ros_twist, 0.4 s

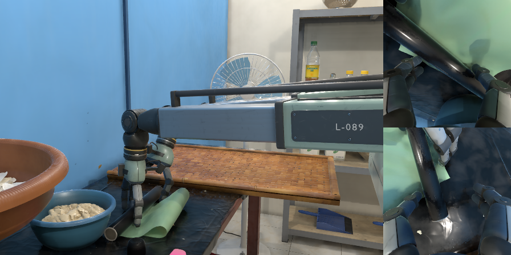R 753 -109 26, 18 47 -86, 98 -17 12, 99, tips 0 -59 146, 12 58 147, -12 58 147. L 730 14 17, 6 4 -100, -67 74 -1, 96, tips 0 57 146, 12 -56 147, -12 -56 147. Camera 256 807 415, 35 -92 -18, -93 -36 0

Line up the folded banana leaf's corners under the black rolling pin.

right_twist: {linear: {x: -0.001, y: 0.000, z: -0.015}, angular: {x: 0.00, y: 0.00, z: 0.00}}
right_gripper: {position: 0.100}
right_thumb: {thumb_x: 0.000, thumb_y: 0.000, thumb_z: 0.000}
right_index: {index_x: 0.000, index_y: 0.000, index_z: 0.000}
right_middle: {middle_x: 0.000, middle_y: 0.000, middle_z: 0.000}
left_twist: {linear: {x: -0.002, y: -0.001, z: 0.012}, angular: {x: 0.15, y: -0.05, z: 0.00}}
left_gripper: {position: 0.092}
left_thumb: {thumb_x: 0.000, thumb_y: 0.000, thumb_z: 0.000}
left_index: {index_x: 0.000, index_y: 0.000, index_z: 0.000}
left_middle: {middle_x: 0.000, middle_y: 0.000, middle_z: 0.000}
